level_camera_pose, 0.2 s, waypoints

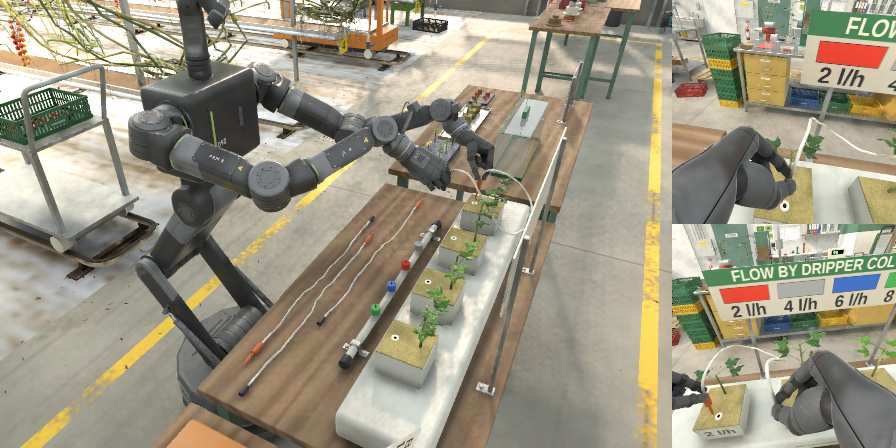R 273 642 1160, 50 77 41, 64 0 -77, 0, tips 15 37 125, 17 54 126, 6 44 68, -10 41 61, -21 40 55. L 401 692 1271, -5 77 -63, -100 -1 6, 0, tips 15 -39 125, 16 -57 126, 6 -44 69, -10 -41 61, -21 -40 55. Base. Camera 917, -1 56 83, 100 1 0
R568660540550577541564500423000t500500500i500500500m500500500r500500500l500500500 L600673568495577437400499506000t500500500i500500500m500500500r500500500l500500500 B500500500

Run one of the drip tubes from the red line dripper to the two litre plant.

Rt501509497i501490497l501500500 L600675566t501491497i501509496r499500501
